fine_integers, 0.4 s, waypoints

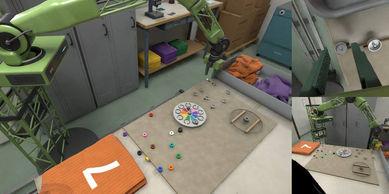R 1056 162 37, 0 0 -100, 55 -83 0, 40. Base. Camera 580 -760 741, 4 73 -68, 100 -6 -1
105630,16201,3728,30066,9099,10,4032,0,0,0

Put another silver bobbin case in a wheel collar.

105578,16226,895,30083,9054,3,4032,4,-7,-2
